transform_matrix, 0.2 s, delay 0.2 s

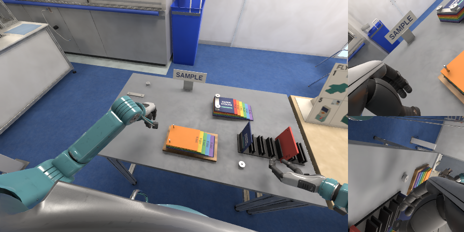R 389 -350 74, 87 9 -48, -20 96 -18, 20, tips 16 29 125, 21 64 125, 4 65 125. L 447 196 110, 0 0 -100, -100 1 0, 29, tips 15 -25 125, 21 -69 125, 4 -69 126. Base. Camera 104 16 636, 60 13 -79, 21 -98 0
right matrix: -0.450 -0.202 0.870 0.389 -0.254 0.963 0.092 -0.350 -0.856 -0.180 -0.484 0.074; gripper: 0.020; thumb: 0.016 0.029 0.125; index: 0.021 0.064 0.125; middle: 0.004 0.065 0.125
left matrix: -0.008 -1.000 -0.001 0.447 -1.000 0.008 -0.001 0.196 0.001 0.001 -1.000 0.110; gripper: 0.029; thumb: 0.015 -0.025 0.125; index: 0.021 -0.069 0.125; middle: 0.004 -0.069 0.126
base: 0.000 0.000 0.000

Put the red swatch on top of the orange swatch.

right matrix: -0.553 -0.006 0.833 0.392 -0.011 1.000 -0.001 -0.398 -0.833 -0.009 -0.553 0.074; gripper: 0.021; index: 0.022 0.064 0.125
left matrix: -0.008 -1.000 -0.002 0.447 -1.000 0.008 0.001 0.196 -0.001 0.002 -1.000 0.110; thumb: 0.015 -0.024 0.124
